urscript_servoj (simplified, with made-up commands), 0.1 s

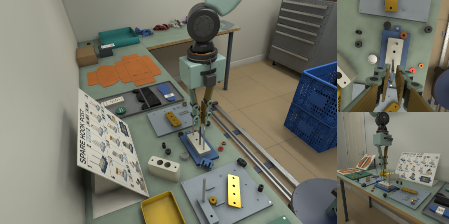R joints 25 37 103 0 39 64, 721 -324 163, 0 0 -100, -100 0 0, 14. Torso joints 152. Base. Camera 998 182 647, -23 -76 -61, -93 35 -8
servoj([0.4403, 0.6531, 1.8023, 0.0068, 0.6859, 1.1203])
rq_move(235)
set_torso([0.152])
set_base([0.000, 0.000, 0.0000])

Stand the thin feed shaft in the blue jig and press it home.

servoj([0.4413, 0.6431, 1.7918, 0.0067, 0.7094, 1.1195])
